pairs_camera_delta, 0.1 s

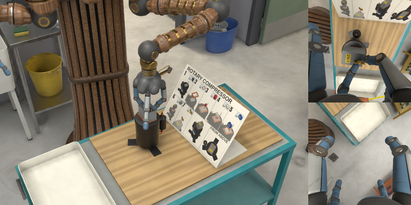R -676 -77 1503, 19 86 47, -80 41 -43, 195, tips 0 -110 179, 109 0 179, 0 109 179, -109 0 179. L -18 17 1672, 1 76 65, 99 6 -9, 17, tips 0 20 178, 141 0 162, 0 -17 177, -146 0 157. Base. Camera 1359, -1 -76 -65

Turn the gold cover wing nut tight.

R: position x=+0 y=+0 z=+0 rotation rx=-0.1 ry=+0.0 rz=+0.1 | L: position x=+0 y=+0 z=+0 rotation rx=+0.1 ry=-0.1 rz=-0.2 grip=-17 thumb thumb_x=+0 thumb_y=-14 thumb_z=-8 index index_x=+1 index_y=+0 index_z=-1 middle middle_x=+0 middle_y=+20 middle_z=-12 ring ring_x=+5 ring_y=+0 ring_z=+4 | base forward=+0 left=+0 turn_left=+0.0
